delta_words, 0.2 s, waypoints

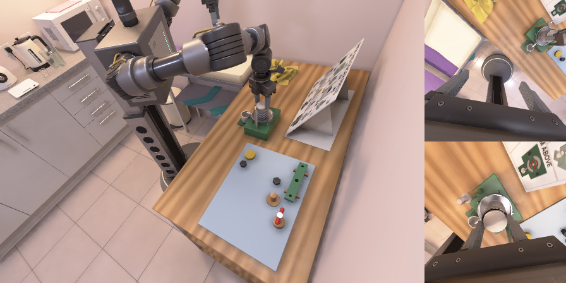R 102 620 704, 0 100 0, 58 0 -82, 49. L -51 353 972, 0 100 0, -7 0 -100, 110. Camera 766, -15 76 64, 98 19 0

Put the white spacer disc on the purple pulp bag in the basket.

R right 0 tipaway 0 open 9 L right 1 tipaway 0
